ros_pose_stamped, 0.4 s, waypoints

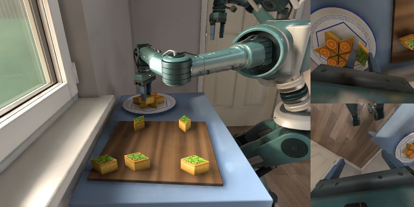R 336 -105 1068, 0 0 -100, 0 100 0, 110. L 460 362 838, 1 0 -100, -16 99 0, 33. Base. Camera -118 964 1163, 60 -69 -40, -77 -64 -5
right_pose: {position: {x: 0.3363, y: -0.1051, z: 1.0677}, orientation: {x: 0.000, y: -1.000, z: 0.000, w: 0.000}}
right_gripper: {position: 0.1100}
left_pose: {position: {x: 0.4595, y: 0.3619, z: 0.8381}, orientation: {x: -0.081, y: 0.997, z: -0.001, w: 0.005}}
left_gripper: {position: 0.0328}
base: {forward: 0.0000, left: 0.0000, turn_left: 0.000}

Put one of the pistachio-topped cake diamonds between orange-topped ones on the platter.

right_pose: {position: {x: 0.3364, y: -0.1050, z: 1.0677}, orientation: {x: 0.000, y: -1.000, z: 0.000, w: 0.000}}
left_pose: {position: {x: 0.4590, y: 0.3613, z: 0.8010}, orientation: {x: -0.081, y: 0.997, z: -0.001, w: 0.005}}
left_gripper: {position: 0.0310}
